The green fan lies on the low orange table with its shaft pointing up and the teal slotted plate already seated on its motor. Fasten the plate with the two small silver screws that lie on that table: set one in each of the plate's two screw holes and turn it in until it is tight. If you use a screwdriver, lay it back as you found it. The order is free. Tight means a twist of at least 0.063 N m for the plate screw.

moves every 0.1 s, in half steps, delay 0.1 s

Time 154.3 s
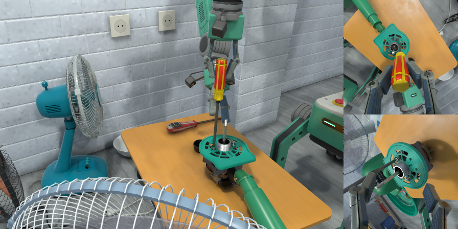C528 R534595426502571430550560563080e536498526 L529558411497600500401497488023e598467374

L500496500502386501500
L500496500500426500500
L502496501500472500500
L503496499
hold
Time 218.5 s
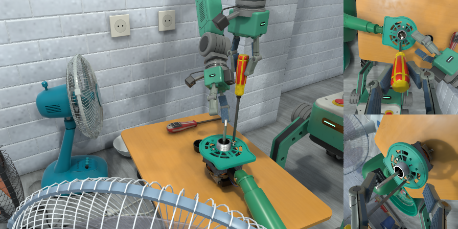C528 R534595427502571430550560563080e536498526 L543557416500600501417499555023e599460368

L499496502499378502500
L500498500500386500500
L500496500500428500500
L501496498500472500500
hold
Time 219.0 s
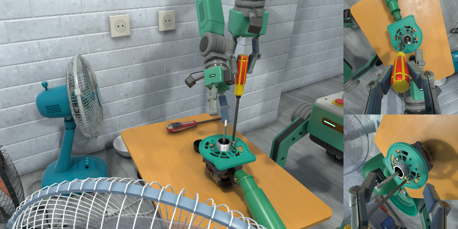C528 R534595427502571430550560563080e536498526 L542557416499600500402499481023e599455373

hold
L504500500499500502500
L504504500499508502500
L504504500500550500500
L503500499500594500500
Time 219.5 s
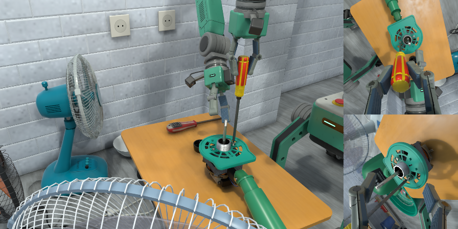C528 R534595427502571430550560563080e536498526 L542558416499600500400499496023e599456372

L503502497500618500500
L503502497501624498500
L503502497501624498500
L504502495501624498500
L504502495501624498500
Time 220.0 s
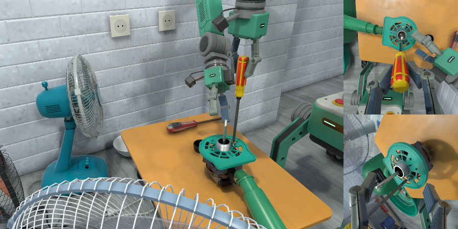C528 R534595427502571430550560563080e536498526 L543558415500600500450500587023e599463365

L502502494501624498500
L502502496501624498500
L502502496501624498500e499522497
L501502498500624500500
L501502498500624500500
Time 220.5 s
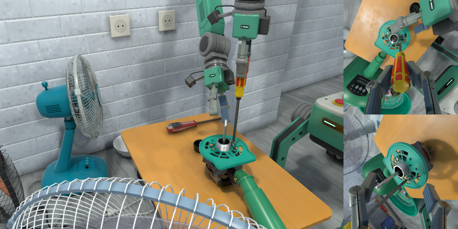C528 R534595426502571430550560563080e536498526 L542558415501600500556499583023e599468363

L501502498498624499500
L499502497499624497500
L500502500498624499500
L500502500500626500500
L500502500500626500500
